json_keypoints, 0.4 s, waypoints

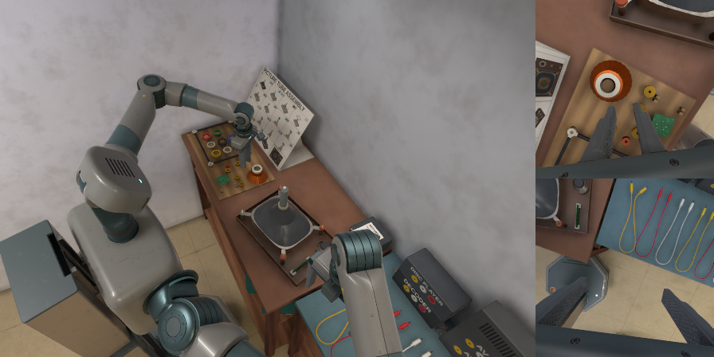R 348 -400 379, 0 0 -100, 0 -100 0, 128. L 606 300 107, 0 0 -100, -92 -39 0, 30. Base. Camera 54 -508 1144, 42 50 -76, 78 -63 2
{"right": {"points": [348.0, -399.7, 499.1, 347.8, -325.7, 379.1, 347.7, -473.7, 379.0]}, "left": {"points": [606.5, 300.5, 227.3, 583.4, 290.4, 107.4, 629.2, 309.7, 107.2]}, "base": [0.0, 0.0, 0.000]}

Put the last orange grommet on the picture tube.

{"right": {"points": [347.9, -399.4, 499.2, 347.8, -325.4, 379.2, 347.6, -473.4, 379.2]}, "left": {"points": [577.1, 400.2, 179.3, 551.8, 399.9, 59.3, 601.5, 401.4, 59.2]}, "base": [0.1, -0.2, 0.000]}
